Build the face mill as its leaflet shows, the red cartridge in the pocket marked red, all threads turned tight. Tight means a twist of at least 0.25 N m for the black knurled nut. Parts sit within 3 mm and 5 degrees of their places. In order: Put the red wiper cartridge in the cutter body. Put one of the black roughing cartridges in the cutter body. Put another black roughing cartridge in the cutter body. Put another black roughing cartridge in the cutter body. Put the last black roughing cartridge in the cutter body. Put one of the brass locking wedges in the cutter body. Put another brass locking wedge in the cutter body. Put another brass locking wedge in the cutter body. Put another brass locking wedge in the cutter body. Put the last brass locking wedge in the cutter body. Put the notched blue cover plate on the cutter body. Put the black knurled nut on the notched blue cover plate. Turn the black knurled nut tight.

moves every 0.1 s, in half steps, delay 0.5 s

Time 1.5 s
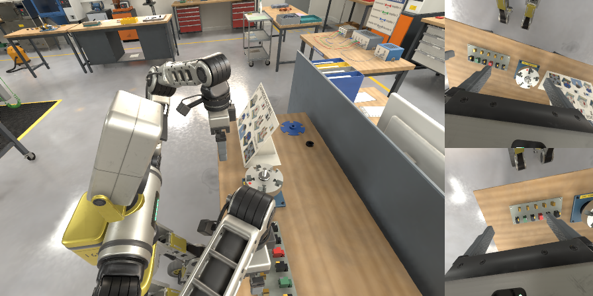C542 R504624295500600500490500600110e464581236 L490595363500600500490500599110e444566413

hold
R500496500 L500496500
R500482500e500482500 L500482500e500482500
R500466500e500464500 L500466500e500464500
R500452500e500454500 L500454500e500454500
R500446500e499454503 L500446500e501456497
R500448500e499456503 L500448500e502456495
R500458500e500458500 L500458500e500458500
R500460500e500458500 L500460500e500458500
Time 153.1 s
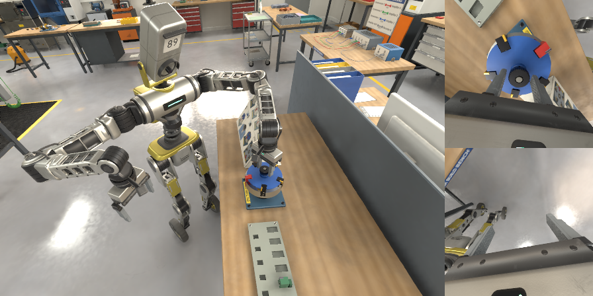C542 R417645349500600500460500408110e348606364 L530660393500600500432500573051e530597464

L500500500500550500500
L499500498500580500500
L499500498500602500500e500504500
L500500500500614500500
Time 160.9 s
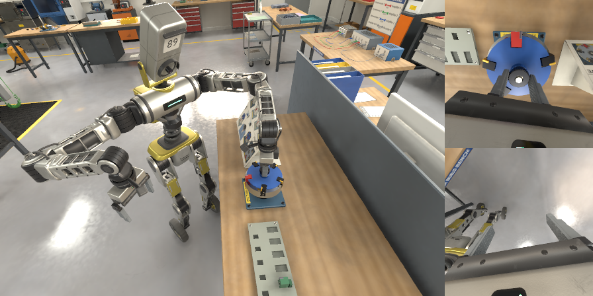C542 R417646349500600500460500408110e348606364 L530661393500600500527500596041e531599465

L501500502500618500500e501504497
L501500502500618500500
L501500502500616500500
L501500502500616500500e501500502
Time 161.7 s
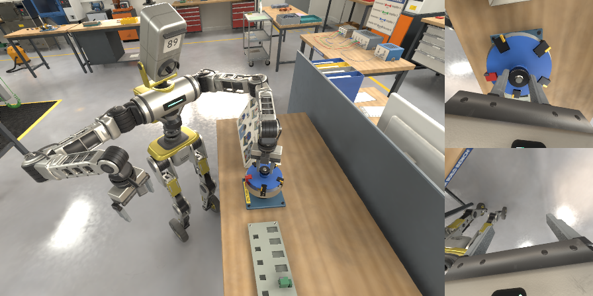C542 R417645349500600500460500408110e348606364 L530661393500600500592500460041e531601465

L503500501500616500500
L503500501499616498500
L503500501499614498500e501500502
L501500502500594500500
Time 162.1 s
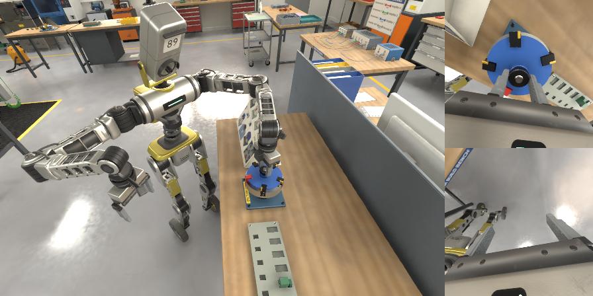C542 R417645349500600500460500408110e348606364 L530661393500600500531500405041e531603465

L501500502500568500500
L501500502500536500500
hold
hold
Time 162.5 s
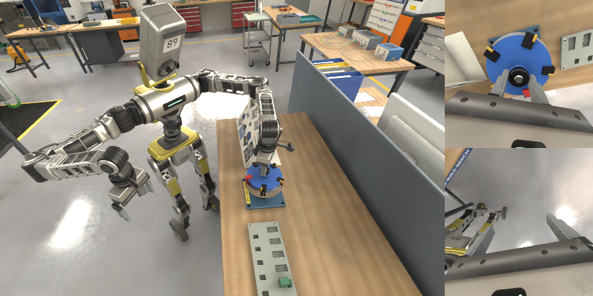C542 R417646349500600500460500408110e348606364 L530661393500600500448500414041e531604465

L503500501500500500510
hold
L500500500
hold
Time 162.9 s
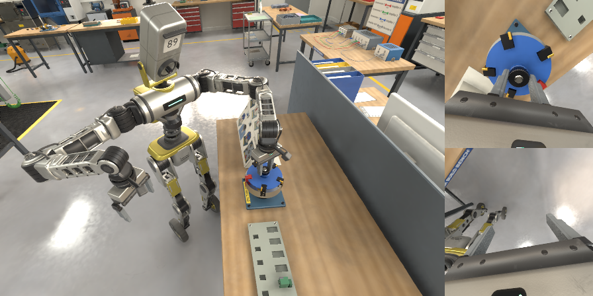C542 R417645349500600500460500408110e348606364 L530661393500600500413500451041e531604465

L497500499500496500500
L500500500500478500500
L500500500500452500500
L500500500500424500500e499492498
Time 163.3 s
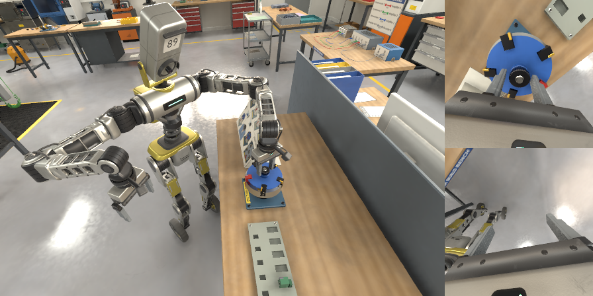C542 R417645349500600500460500408110e348606364 L531661393500600500412500452051e531604465

L500500500500402500500
L500498500500392500500
L500498500500388500500
L500500500500388500500e499492498
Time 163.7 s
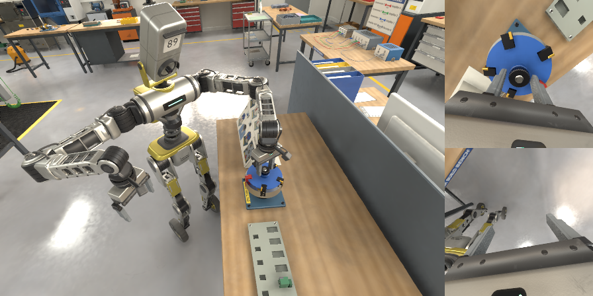C542 R417645349500600500460500408110e348606364 L530661393500600500415500447051e531604465

L500500500500390500500
L500500500500390500500
L500500500500388500500
L500500500500388500500e499496498
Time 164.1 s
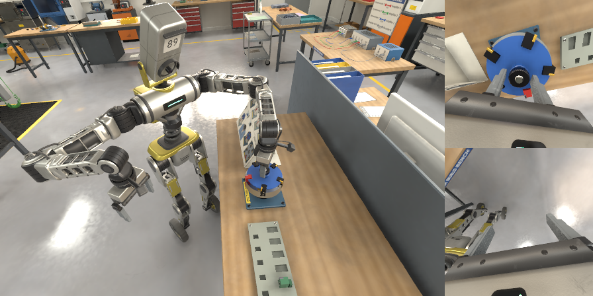C542 R417645349500600500460500408110e348606364 L530661393500600500466500406051e531603465

L500500500500390500500
L500500500500390500500e498492496
L500500500501388502500
L500500500500388500500
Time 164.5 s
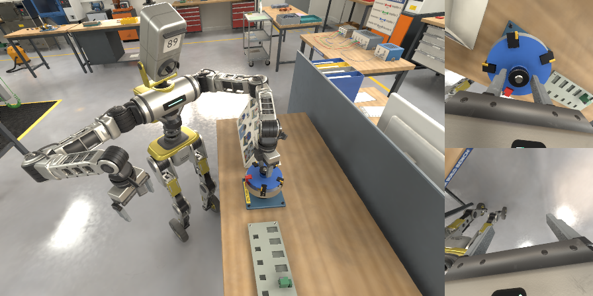C542 R417645349500600500460500408110e348606364 L530661393500600500545500410051e531602465

L500500500500390500500e499492503
L500500500500390500500
L500498500500390500500
L500502500500390500500e498492501
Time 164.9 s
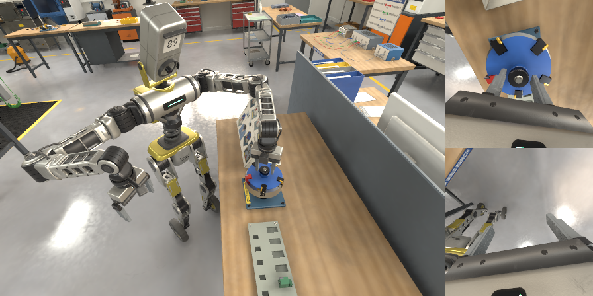C542 R417645349500600500460500408110e348606364 L530661393500600500596500471051e531601465

L500502500500388500500
L499500498500388500500
L500498500500390500500e498492501
L500500500498390501500
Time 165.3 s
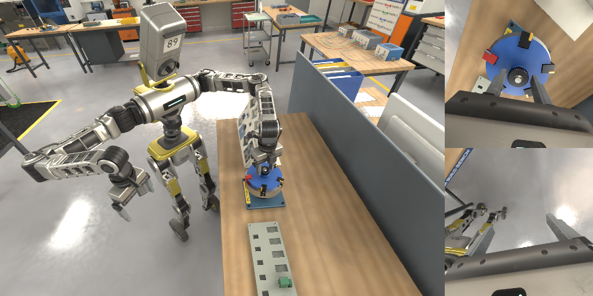C542 R417645349500600500460500408110e348606364 L530661393500600500587500550051e531600465

L500500500500388500500
L498500501500388500500e498490501
L498500501500394500500
L500498500500412500500
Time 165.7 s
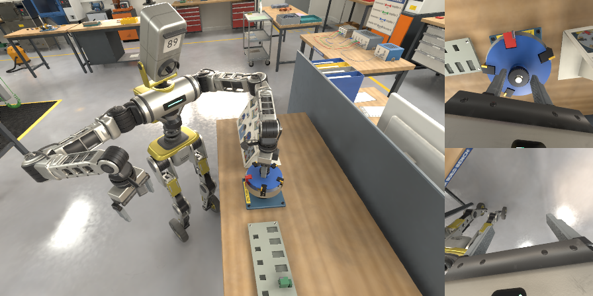C542 R417645349500600500460500408110e348606364 L530661393500600500523500597051e531599464

L502500499500436500460
L500500500500464500460
L500500500500488500460
L500500500500498500490
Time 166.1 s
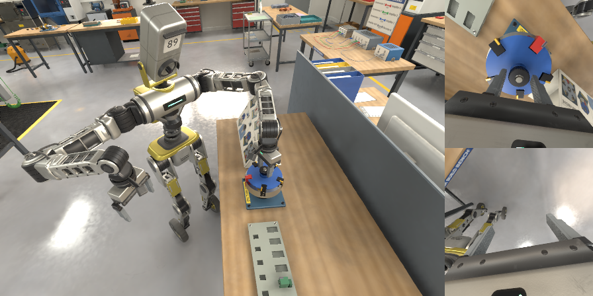C542 R417645349500600500460500408110e348606364 L530661393500600500445500584051e530598464

L500500500500504500490e497490499
L500500500500524500490e498492501
L500500500500550500500
L500500500500578500500
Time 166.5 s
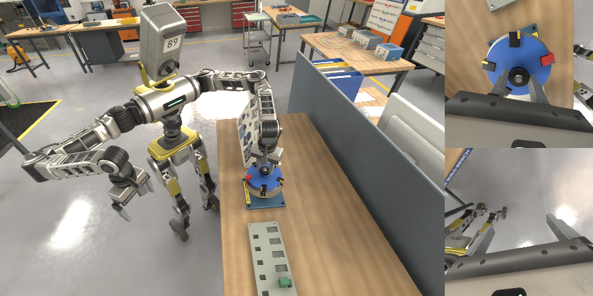C542 R417645349500600500460500408110e348606364 L530661393500600500412500548041e530597464

L500500500500600500500
L500500500500612500500
L500500500500616500500e501504502
L500500500500614500500
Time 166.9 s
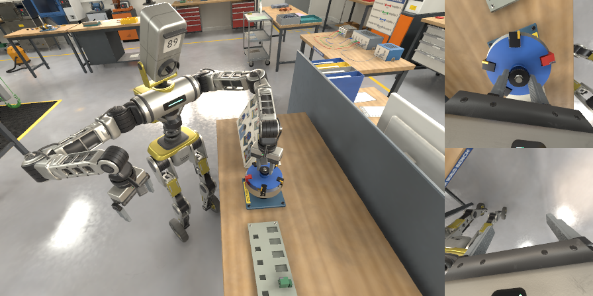C542 R417645349500600500460500408110e348606364 L530661393500600500415500553041e530596464

L500500500500614500500
L500500500500614500500e501504502
L500500500500614500500
L501500502500614500500
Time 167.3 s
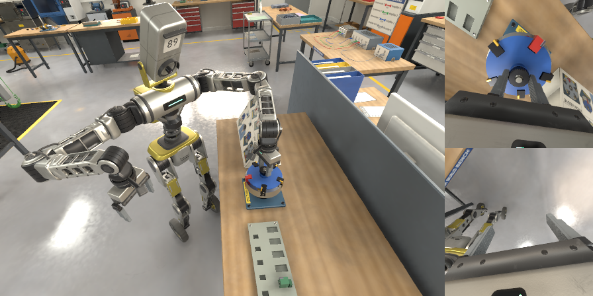C542 R417645349500600500460500408110e348606364 L530661393500600500467500595041e530598464

L501500502500616500500
L501500502500616500500e501500502
L501500502500614500500
L501500502500614500500
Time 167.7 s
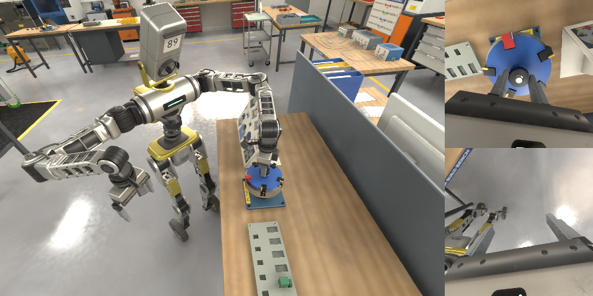C542 R417645349500600500460500408110e348606364 L530661393500600500548500588041e531599464

L501500502500614500500
L501500502500614500500e501500502
L501500502500614500500
L501500502500614500500
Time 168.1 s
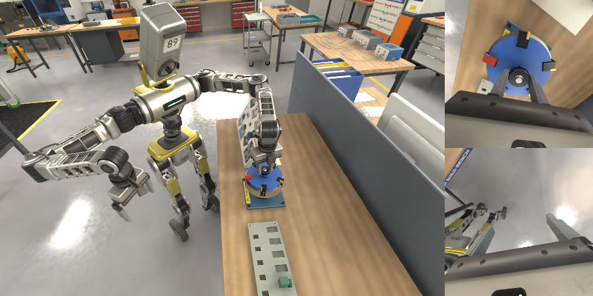C542 R417645349500600500460500408110e348606364 L530661393500600500597500522041e531601465

L503500501500614500500
L503500501500614500500e500502500
L503500501500614500500
L503500501499614498500
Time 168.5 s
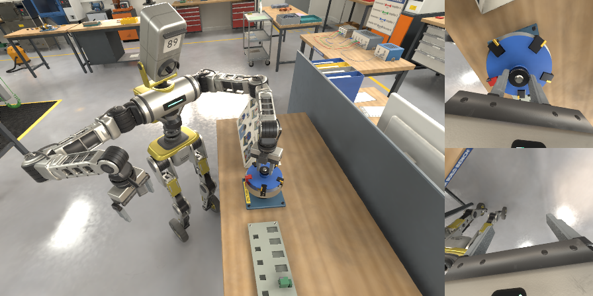C542 R417645349500600500460500408110e348606364 L530661393500600500582500443041e531602465

L503500501499610498500e501500502
L503500501499596498500
L501500502500580500500
L501500502500554500500
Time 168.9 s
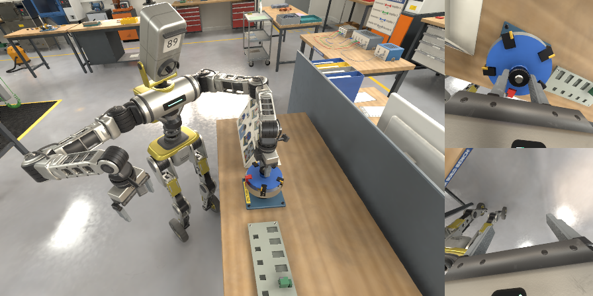C542 R417645349500600500460500408110e348606364 L530661393500600500513500401041e531603465

L501500502500530500500
L501500502500514500500
hold
hold
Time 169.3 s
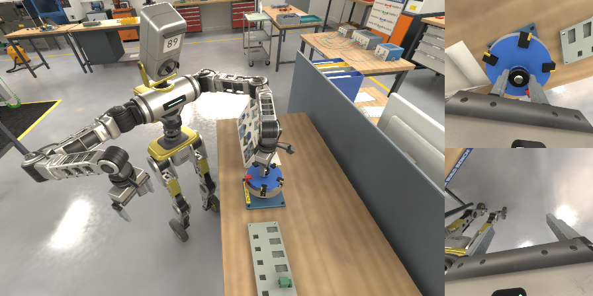C542 R417645349500600500460500408110e348606364 L530661393500600500440500420040e531603465

L501500502500502500519
hold
hold
hold
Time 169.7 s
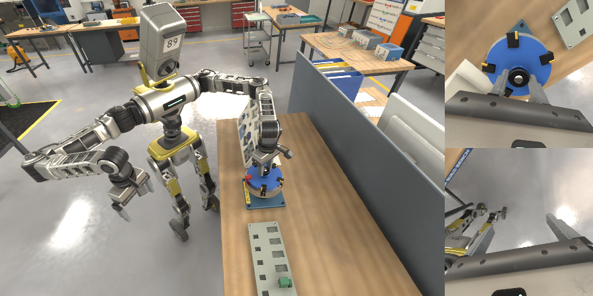C542 R417645349500600500460500408110e348606364 L530661393500600500422500437041e531604465

L497498499500502500516
L498488501
L501470502500500500517
L503440510
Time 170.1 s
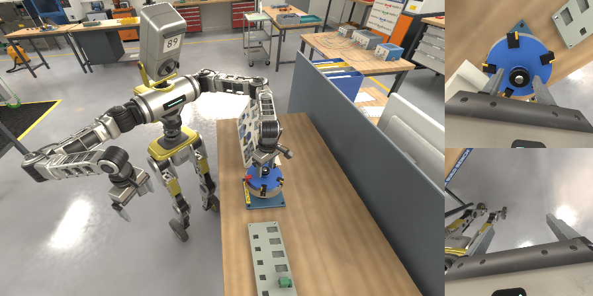C542 R417645349500600500460500408110e348606364 L531661393500600500422500438060e531604465

L506414524500500500517e507456521
L513408550e516450548
L518420568e521458561
L515448558
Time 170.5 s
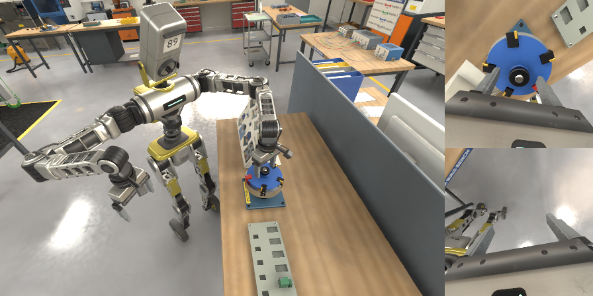C542 R417645349500600500460500408110e348606364 L530660393500600500421500439076e532604465

L510474536
L503492514
hold
hold
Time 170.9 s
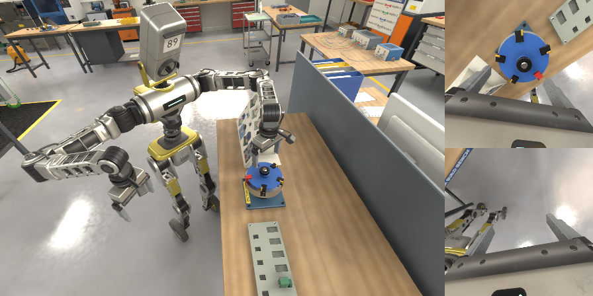C542 R417646349500600500460500408110e348606364 L532645398500600500421500439110e533596470

hold
hold
hold
hold
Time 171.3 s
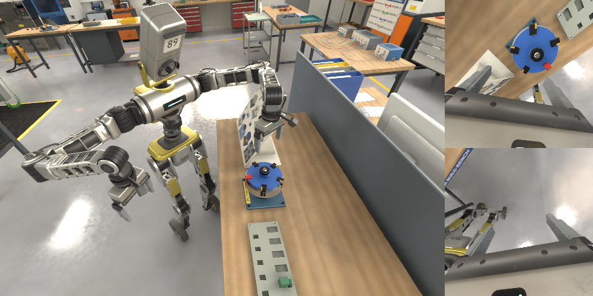C542 R417645349500600500460500408110e348606364 L534637407500600500421500439110e536592478

hold
hold
hold
hold
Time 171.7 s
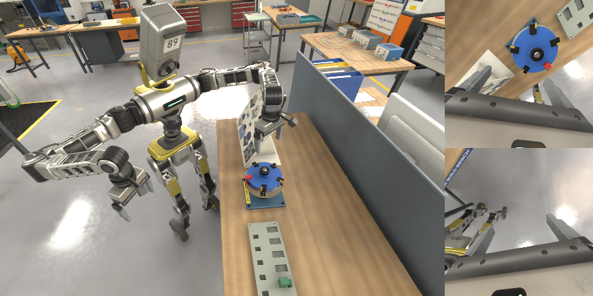C542 R417645349500600500460500408110e349606364 L534637407500600500421500439110e536592478

hold
hold
hold
hold
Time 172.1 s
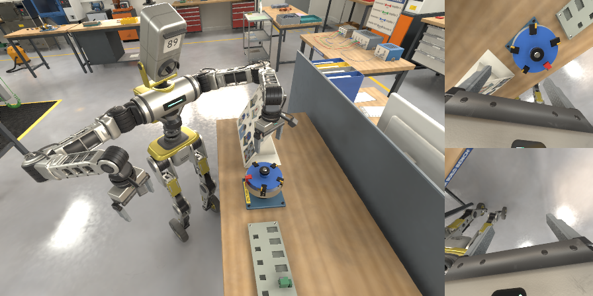C542 R417645349500600500460500408110e349606364 L534637407500600500421500439110e536593478

done
